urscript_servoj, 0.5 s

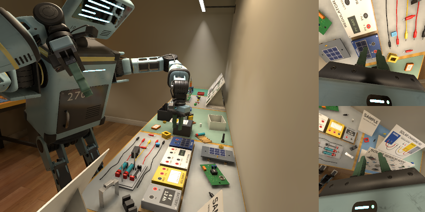R joints 105 53 -50 128 -107 107 11, 465 -250 404, 62 1 -79, 63 -61 49, 36. L joints 123 47 -117 104 -85 71 -47, 481 255 138, 0 0 -100, -98 20 0, 26. Torso joints 462. Base. Camera 870 -529 505, -52 81 -29, 83 55 5
servoj([1.8404, 0.9230, -0.8713, 2.2267, -1.8667, 1.8676, 0.1916]) # right
rq_move(172) # right
servoj([2.1396, 0.8172, -2.0387, 1.8199, -1.4870, 1.2413, -0.8151]) # left
rq_move(195) # left
set_torso([0.462])
set_base([0.000, 0.000, 0.0000])

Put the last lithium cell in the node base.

servoj([1.8372, 0.9227, -0.8739, 2.2266, -1.8692, 1.8662, 0.1921]) # right
servoj([2.1358, 0.9991, -2.0533, 1.6362, -1.4611, 1.2754, -1.3437]) # left
set_torso([0.463])
set_base([0.000, 0.000, -0.0001])
